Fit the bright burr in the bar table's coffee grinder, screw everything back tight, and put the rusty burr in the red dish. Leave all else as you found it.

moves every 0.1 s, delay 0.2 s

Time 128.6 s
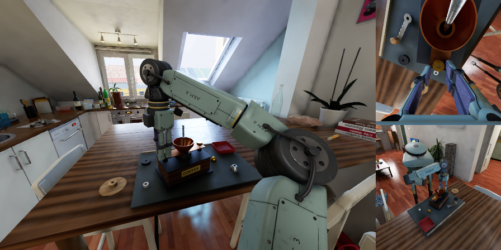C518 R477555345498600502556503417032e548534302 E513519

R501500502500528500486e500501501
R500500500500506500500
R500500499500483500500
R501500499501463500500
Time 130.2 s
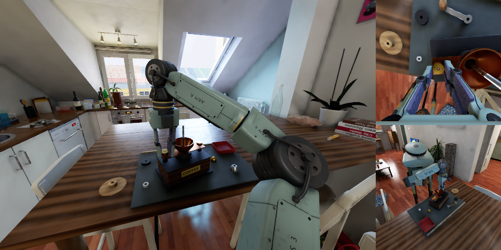C518 R480555346497600501590502544028e549539305 E513519

R497500497499551500500e499488490
R495500498499556500500e497497499
R494500499499558501500e496501503
R494500501499560501500e496501503
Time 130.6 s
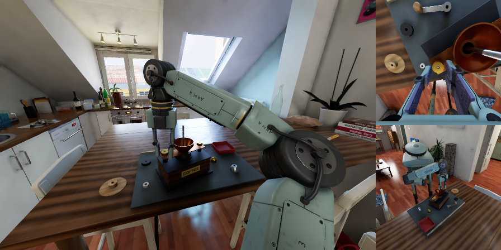C518 R479555345498600502599502488032e549534301 E513519

R495499503499559501500e495500504
R499500506498559501500e497500503
R503501506498555501500e500501501
R503500505499545501500e501501500
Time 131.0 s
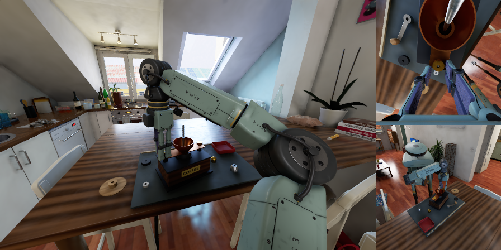C518 R477555345498600502556503417032e547534302 E513519

R502499502500530501500e500500500
R500500501500516500500
hold
hold
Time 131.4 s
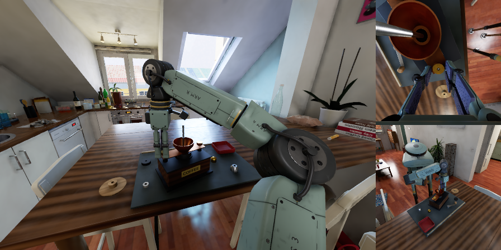C518 R478555347497600502501502400032e547534302 E513519

hold
R500500499500490500487
R500500498500478500500
R500500498501462499500
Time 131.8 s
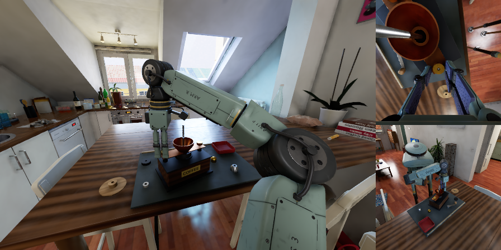C518 R478555347498600502500502400032e547534302 E513519

R501500498501449499500e501511509
R502500498501443499500e502505503
R502500498501442499500e502501499
R503500498502442499494e503501498
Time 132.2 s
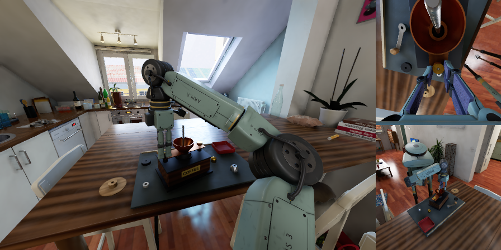C518 R478555346498600501558502418024e547538306 E513519

R503500499502441500500e503500498
R503500500501442499500e502499498
R503500500501445499500e501499498
R502500501502455499500e501499498
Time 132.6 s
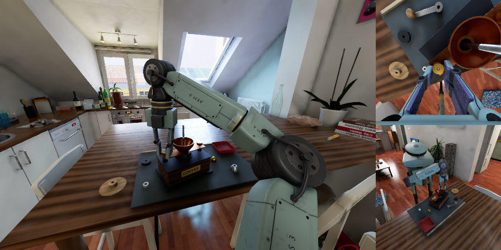C518 R479555345497600501600503491024e548539305 E513519

R501500501501472499510e501498498
R500500500501495499508
R500500498500516500500
R498500497500537500500e501487487
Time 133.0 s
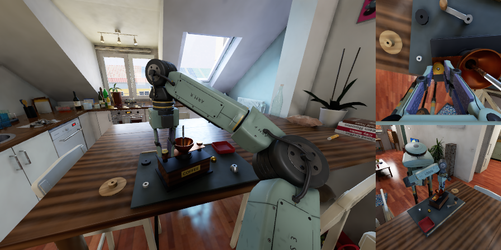C518 R480555346497600501590502545027e549539305 E513519

R497499497499551500500e499490491
R495500498499557501500e498496498
R494500499499558501500e497500502
R494500501499559501500e495500504
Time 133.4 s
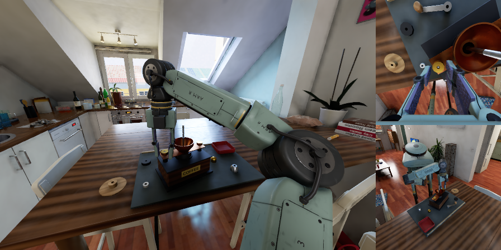C518 R479555345498600501599502488034e549534301 E513519

R495499503499560501500e495500504
R499500505498559501500e497501503
R503500506498557501500e499501501
R503500505499544501500e501501500
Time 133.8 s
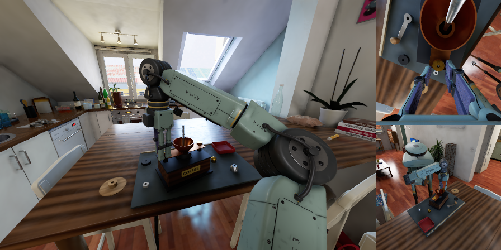C518 R477555345498600502555503416032e547534302 E513519

R502500503500528500487e501501501
R501500501500506500500
R500500499500484500500
R500500498501463499500
